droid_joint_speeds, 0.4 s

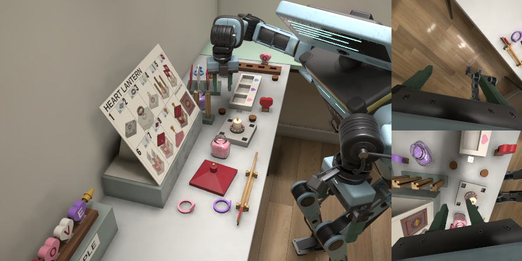R joints 133 53 -80 111 -77 105 -19, 468 -259 186, -2 0 -100, -98 18 2, 42. L joints 21 115 31 105 119 -99 26, 418 436 269, 0 0 -100, 0 -100 0, 110. Torso joints 312. Base. Camera 803 856 889, -16 -77 -61, -97 22 -3

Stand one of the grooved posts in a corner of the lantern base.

[0.41, 0.02, -0.35, -0.56, 0.08, 0.06, 0.07, 0.62, 0.00, 0.00, 0.00, 0.00, 0.00, 0.00, 0.00, 0.00, 0.001, 0.000, 0.000, 0.000]
